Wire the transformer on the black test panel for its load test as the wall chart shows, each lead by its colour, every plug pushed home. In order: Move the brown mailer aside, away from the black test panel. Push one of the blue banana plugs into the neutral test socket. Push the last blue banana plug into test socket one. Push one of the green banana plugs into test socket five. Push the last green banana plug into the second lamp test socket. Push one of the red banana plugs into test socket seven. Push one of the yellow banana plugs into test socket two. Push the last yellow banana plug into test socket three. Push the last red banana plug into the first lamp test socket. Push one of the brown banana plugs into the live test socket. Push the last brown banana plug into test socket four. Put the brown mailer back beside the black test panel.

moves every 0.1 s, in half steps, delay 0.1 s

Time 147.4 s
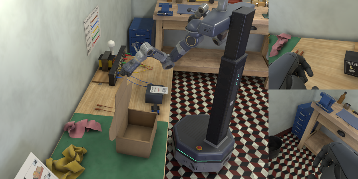C535 R621722799479598497488501599009t518530607i518564608m506543574r490540566l478540559e680735765 L482738627480594526578499563011t517472606i518436608m506457575r490459566l479461559e559736672

L443528423504448506500t501489495i502512494m500500497r500500497l500500498e472480502
L441526425504448508500t500499500i500499500m500499500r500501500l501500500
L439526425502448508500i499496502m500500501r500500501
L439524427502450508500l500500501
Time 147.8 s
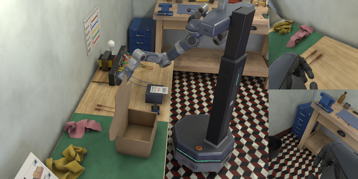C535 R621722799479598497488501599009t518530607i518564608m506543574r490540566l478540559e680735765 L471744612468592521553499585003t518467604i518440606m506456573r490460565l479461559e553732671

L441522431502458508500
L443520435500468506500
L441522431498482504500
L439526429
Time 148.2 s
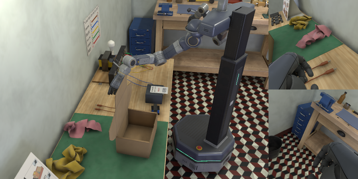C535 R621722799479598497488501599009t518530607i518564608m506543574r490540566l478540559e680735765 L456750594460591511526500596009t517470606i518436608m506457574r490460566l478461560e541724663

L439534437
L443540453
L462546489
L484548526
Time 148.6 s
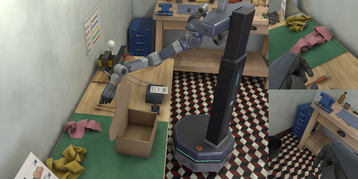C535 R621722799479598497488500599009t518530607i518564608m506543574r490540566l478540559e680735765 L445758583460591511526500597009t517470606i518436608m506457574r490460566l478461560e535720653

L497540538
L502526530
L502514516
hold
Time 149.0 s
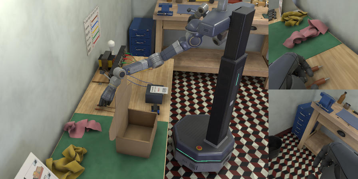C535 R621722799479598497488501599009t518530607i518564608m506543574r490540566l478540559e680735765 L444766590459591511526500597009t517470606i518436608m506457574r490460566l478461560e537723653

hold
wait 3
L502496500
hold
L504496500
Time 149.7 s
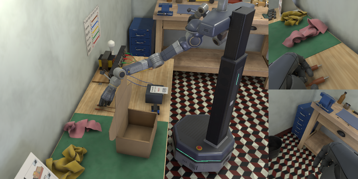C535 R621722799479598497488501599009t518530607i518564608m506543574r490540566l478540559e680735765 L444767590459591511526500597009t517470606i518436608m506457574r490460566l478461560e538723654

hold
hold
hold
L496512500502500500500
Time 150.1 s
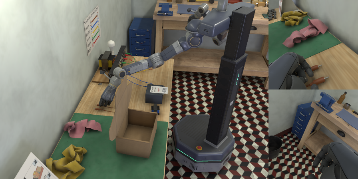C535 R621722799479598497488501599009t518530607i518564608m506543574r490540566l478540559e680735765 L444766590459591511526500597009t517470606i518436608m506457574r490460566l478461560e538723654

L492524500
L496526498
L500522500
L502512500
